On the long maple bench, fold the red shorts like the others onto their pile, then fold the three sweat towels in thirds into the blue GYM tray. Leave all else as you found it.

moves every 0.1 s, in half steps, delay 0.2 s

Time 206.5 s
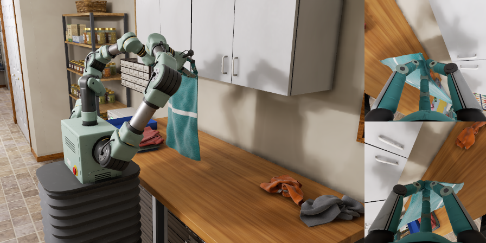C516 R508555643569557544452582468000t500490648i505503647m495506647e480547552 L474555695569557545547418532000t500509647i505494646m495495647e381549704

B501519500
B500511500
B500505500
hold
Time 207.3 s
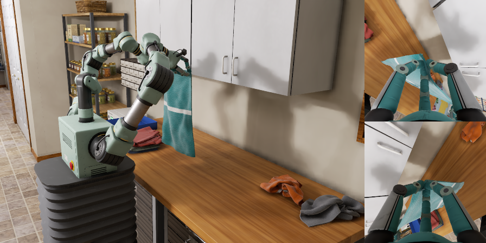C516 R502555653569557544452582468000t500490648i505503647m495506647e474548563 L468555705568557545548418532000t500509647i505494646m495495647e374549715

hold
hold
hold
hold
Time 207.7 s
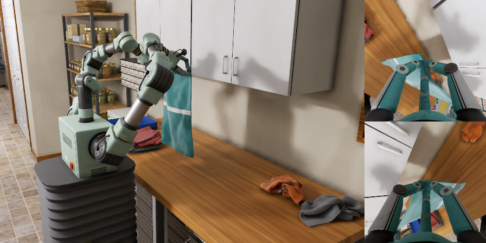C516 R502555654569557544452582468000t500490648i505503647m495506647e474547564 L468555706568557545548418532000t500509647i505494646m495495647e374549715

hold
hold
hold
R509500506 L509500506
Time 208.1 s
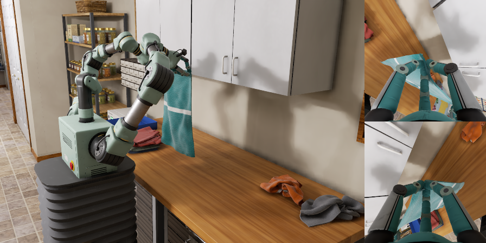C516 R502555654569557544452582468000t500490648i505503647m495506647e474547564 L468555705568557545548418532000t500509647i505494646m495495647e374549715

R523504516 L523504516
R543512526 L543512526
R556516534 L556516534
R562522537 L561520538
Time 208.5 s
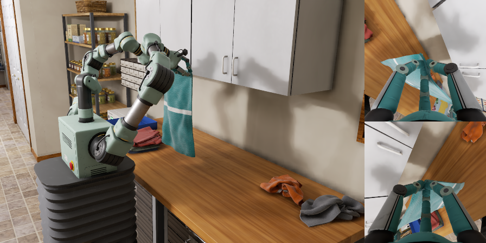C516 R503555654569557544452582468000t500490648i505503647m495506647e475548565 L469555706568557545548418532000t500509647i505494646m495495647e376549716

R560524537 L558524538
R556526534 L554526536
R552528532502498499500 L552526532
R553530534503498500500 L552530532
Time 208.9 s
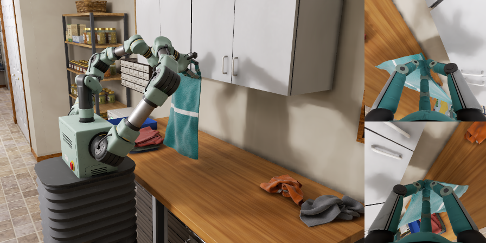C516 R514559661569558544452582468000t500490648i505503647m495506647e480551571 L480559713568558545548418532000t500509647i505494646m495495647e383552718

R553534534501500502500 L554534533500500500500
R557540536500500503500 L558538538500500503500
R560544537498500504500 L559544539498500504500
R556548534498500504500 L553548534498500504500
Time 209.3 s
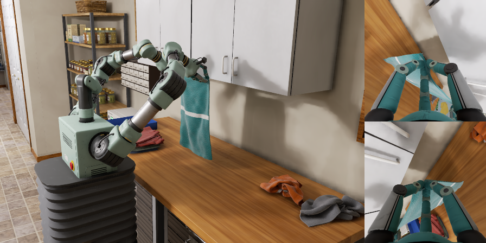C516 R524565668568558545452582468000t500490648i505503647m495506647e485556577 L490565720568558545548418532000t500509647i505494646m495495647e391557720

R544548528498500504500 L543550526498500504500
R519548513496500505500 L521548512496500505500
R498546497495500506500 L497546500495500506500
R472546481496500508500 L471544483495500506500
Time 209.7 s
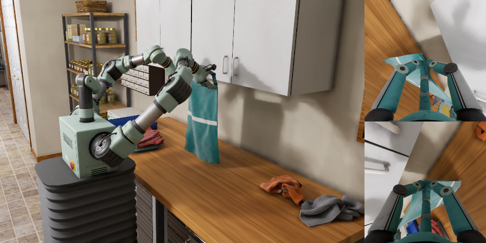C516 R535574675566560544449580467000t500490648i505503647m495506647e491562584 L501574727566560544550420533000t500509647i505494646m495495647e399562722

R454546469494500509500 L452544470494500509500
R443546464492500510500 L443546464494500509500
R442546462492500510500 L442548462494500512500
R447550466494500512500 L447550466492500513500
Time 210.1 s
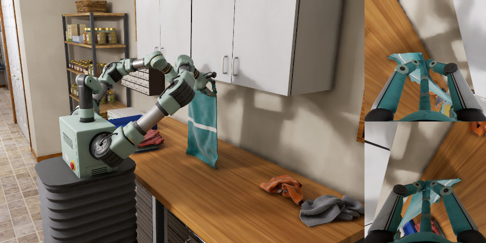C516 R533585674563565542445576464000t500490648i505503647m495506647e493564581 L499585726563565542554424536000t500509647i505494646m495495647e398565725

R451552468492500513500 L451550468492500513500
R455552470492500513500 L454552469492500513500
R455550470492500513500 L454552469492500513500
R454552469492500513500 L455552470492500513500
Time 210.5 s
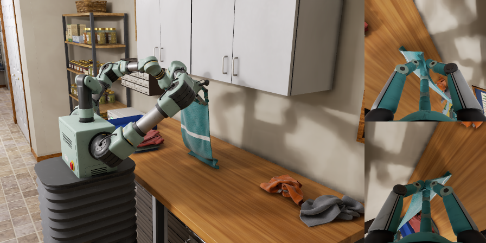C516 R523595668558571539440570461000t500490648i505503647m495506647e494565576 L489595719558571539560430539000t500509647i505494647m495495647e393566728

R452552470492500513500 L455550470490500514500
R455552470492500513500 L455552470490502514500
R455550470490500514500 L455552470492502513500
R455552470490500514500 L453552472492500513500
